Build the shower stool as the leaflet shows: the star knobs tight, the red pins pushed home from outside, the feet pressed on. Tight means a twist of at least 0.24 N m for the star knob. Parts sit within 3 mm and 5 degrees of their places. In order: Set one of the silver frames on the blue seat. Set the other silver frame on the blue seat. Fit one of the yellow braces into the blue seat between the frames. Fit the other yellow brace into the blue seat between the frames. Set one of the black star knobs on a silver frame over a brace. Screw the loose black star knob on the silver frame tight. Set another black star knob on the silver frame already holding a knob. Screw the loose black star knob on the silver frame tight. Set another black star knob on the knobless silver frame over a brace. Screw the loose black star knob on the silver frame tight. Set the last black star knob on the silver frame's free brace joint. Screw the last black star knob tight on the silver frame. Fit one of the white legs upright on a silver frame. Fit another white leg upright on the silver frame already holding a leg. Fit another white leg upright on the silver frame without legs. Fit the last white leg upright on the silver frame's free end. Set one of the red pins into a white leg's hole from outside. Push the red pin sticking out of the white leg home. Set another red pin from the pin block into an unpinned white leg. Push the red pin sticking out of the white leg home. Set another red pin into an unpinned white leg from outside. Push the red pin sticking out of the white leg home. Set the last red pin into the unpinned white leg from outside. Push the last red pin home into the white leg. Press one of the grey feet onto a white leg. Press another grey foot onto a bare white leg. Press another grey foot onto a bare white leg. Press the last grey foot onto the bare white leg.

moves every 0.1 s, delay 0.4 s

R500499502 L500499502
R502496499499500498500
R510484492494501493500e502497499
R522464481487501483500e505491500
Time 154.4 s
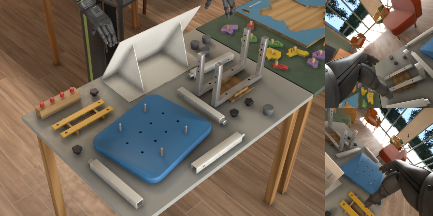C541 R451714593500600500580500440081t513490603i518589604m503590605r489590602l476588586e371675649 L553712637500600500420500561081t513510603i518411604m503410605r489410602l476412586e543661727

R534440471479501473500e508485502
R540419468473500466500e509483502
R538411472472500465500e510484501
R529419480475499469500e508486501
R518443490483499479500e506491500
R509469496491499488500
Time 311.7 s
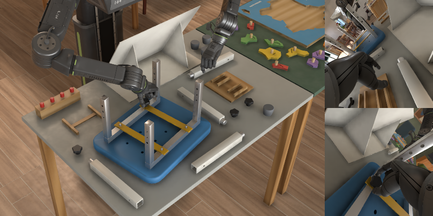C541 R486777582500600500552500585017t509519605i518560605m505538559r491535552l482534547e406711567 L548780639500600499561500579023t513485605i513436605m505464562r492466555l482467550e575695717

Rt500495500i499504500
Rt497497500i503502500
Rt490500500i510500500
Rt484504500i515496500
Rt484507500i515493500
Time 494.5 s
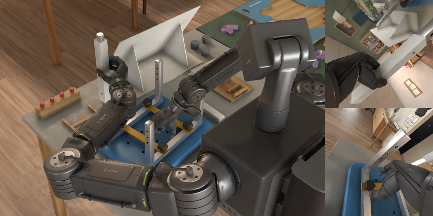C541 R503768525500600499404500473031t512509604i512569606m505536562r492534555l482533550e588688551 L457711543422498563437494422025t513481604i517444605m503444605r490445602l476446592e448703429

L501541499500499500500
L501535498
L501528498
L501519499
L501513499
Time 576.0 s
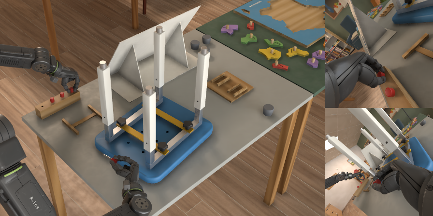C541 R465772503421500561561500579007t513528604i520545605m505550605r491536547l482535543e437746409 L413783606501600501421501439009t513474604i520454605m505451605r492466555l482467550e330712564

R491494505503500478500 L499462500r500500498l500500498
R491494505503500476500 L498466499e493481507
R491494505503500475500t500512496i498495498 L499475499r500500498l500500498
R491493505502500475500
R492493505503500475500
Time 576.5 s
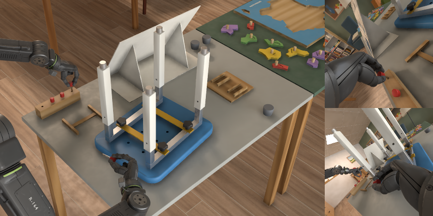C541 R464771504422513561560488579007t513528604i520545605m505550605r491536547l482535543e437746408 L413774607501600501421501439008t513473604i520454605m506451605r492467552l482467546e328709566

R491494505503500476500 Lr500499498l500499499
R491494505503500476500t500509497i499496498m500493496
R490494506503500476500e496499495
R491493506503500475500
R490494505503500475500t501510497i499497499m500493497 Li499504499r499499499l500499499
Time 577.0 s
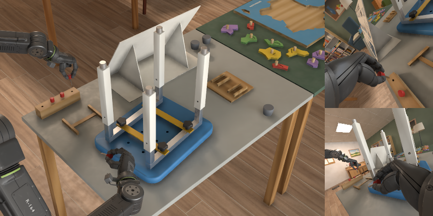C541 R461770506431537562551464578007t512528604i520545605m505550605r491536547l482535543e434746406 L413767606501600501421501439008t513473604i520454605m506451605r492467549l482467544e326703568

R490494505503500475500
R490495505503500475500
R490495505502500476500
R490495505502500476500
R490495505503500476500
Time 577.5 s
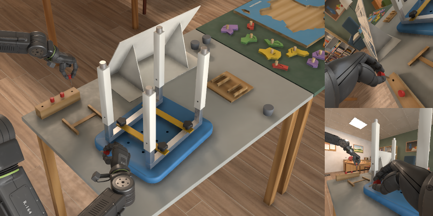C541 R458768509448556564535445576008t512527604i519545605m505549605r491536547l482535543e432746404 L413767606501600501421501439008t513473604i520454605m506451605r492465547l482465543e326703568

R489495505503500475500
R489495505503500475500
R489495505503500475500
R490495505503500475500e494501497
R490496505503500476500
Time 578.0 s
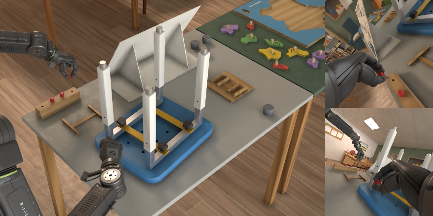C541 R455767511471568567513433573008t512527604i519545605m505549605r491536547l482535543e429747402 L413767606501600501421501439008t513473604i520454605m506451605r491465547l482465543e326703568

R490496505503500476500
R490496505503500476500
R490496505502500475500
R490496505502500475500
R490497505503500475500
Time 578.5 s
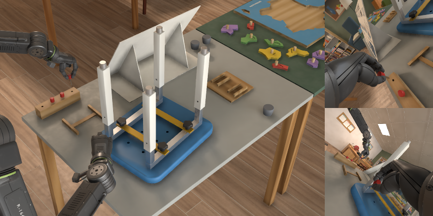C541 R451765514497571570487430570008t512527604i519545605m505549605r491536547l482535543e425748401 L413767606501600501421501439008t513473604i520454605m506451605r491465547l482465543e326704568

R490497505503500476500
R490497505503500476500
R490497505502500475500
R490498505503500475500
R490498505503500475500
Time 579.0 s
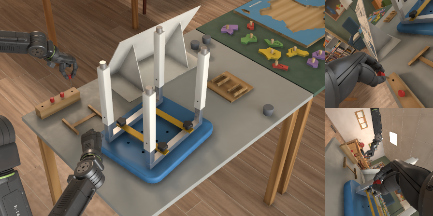C541 R448764516522565573463436568008t512527604i519545605m505549605r491536547l482535543e421749401 L413767606501600501421501439008t513473604i520454605m506451605r491465547l482465543e326704568

R490498505503500476500
R491498505503500476500
R491498505502500475500
R491498505502500475500
R491498505503500475500
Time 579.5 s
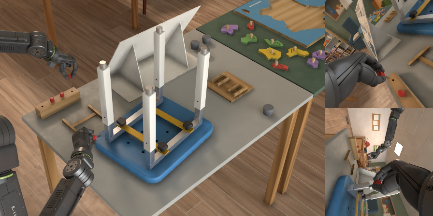C541 R445763518543549576442451565008t512527604i519545605m505549605r491536547l482535543e417750401 L413767607501600501421501439008t513473604i520454605m506451605r491465547l482465543e326704568

R491498505503500476500
R493498505503500476500e499502503
R494498506502500475500e488507508
R496498509502500476500e485510512
R499499513502500478500
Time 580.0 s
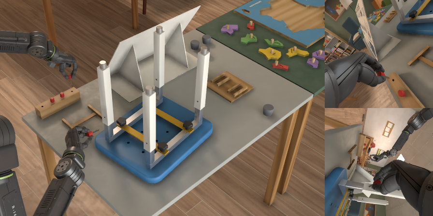C541 R442761521558527577428472564008t512527604i519545605m505549605r491536547l482535543e415751401 L413767607501600501421501439008t513473604i520454605m506451605r491465547l482465543e326704568

R504499515502500484500
R509499516
R510500513
R507500508500500499500 L499499499
hold
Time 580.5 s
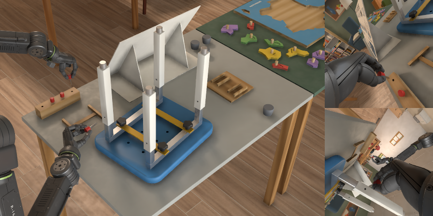C541 R440760525563504578422496563008t512527604i519545605m505549605r491536547l482535543e412753404 L413767606501600501421501439008t513473604i520454605m506451605r491465547l482465543e326704568

Rt500511497i500497499m500494498
hold
hold
hold
hold
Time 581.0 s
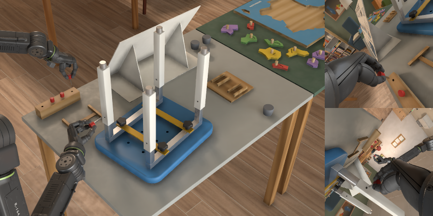C541 R444760529563500578422499563008t512527604i519546605m505550605r491536547l482535543e414755409 L413767607501600501421501439008t513473604i520454605m506451605r491465547l482465543e326704568

R498500499
hold
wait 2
R504500501501498499500e491505508
R508501502502497498500e483509514
R509501503502497498500t500509497i499496499m500492497e485508515
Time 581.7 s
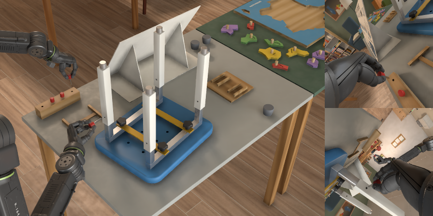C541 R443760529563500578422499563007t512528604i520546605m505550605r491536547l482535543e414755409 L413767607501600501421501439008t513473604i520454605m506451605r491465547l482465543e326704568

R506500503501498499500e493505511
R504499504
R503499503
R503499503
R503499503
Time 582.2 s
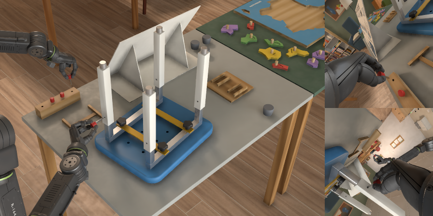C541 R445760530561498579421500561007t512528604i520546605m505550605r491536547l482535543e410757412 L413767606501600501421501439008t513473604i520454605m506451605r491465547l482465543e326704568

Rt501511496m500493496
Rt501513496i499496498m500492496
Rt501514496i498495498
R501500501t501515495m500491496
hold
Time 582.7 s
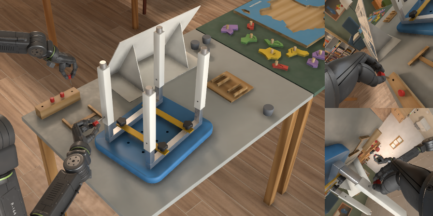C541 R446760532560497580420500560007t512528604i520545605m505550605r491536547l482535543e410758414 L413767606501600501421501439008t513473604i520454605m506451605r491465547l482465543e326704568

Ri499495498
R502500502
R503500504
R505499506
R506499507
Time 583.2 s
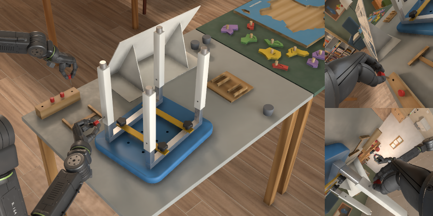C541 R447760532560497580420500560007t512528604i519545605m505550605r491536547l482535543e410758415 L413767606501600501421501439008t513473604i520454605m506451605r491465547l482465543e326704568

R507499508
R506499507
R505500506
hold
hold
